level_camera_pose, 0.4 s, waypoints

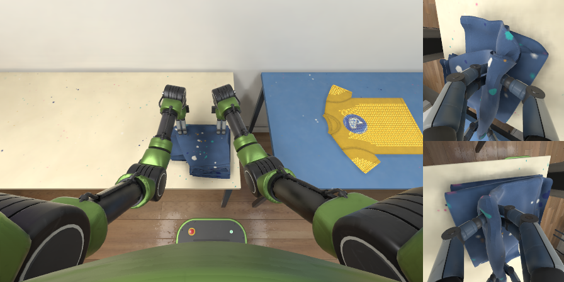R 46 828 474, -1 93 -38, -4 -38 -92, 5, tips 0 -13 142, 12 8 146, -12 9 146. L -137 828 475, 4 92 -38, -10 38 92, 5, tips 0 11 141, 12 -11 146, -12 -11 146. Base. Head 0 63. Camera 1724, 0 89 45, 100 0 0
R511707368499593462496462408005t500500500i500500500m500500500 L466707369504592462490538592005t500500500i500500500m500500500 B500500500 E500500

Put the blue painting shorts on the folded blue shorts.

R511714374499591458497458409000t500524488i500477487m500478488 L466714374504591459490541591000t500479490i500523488m500523488
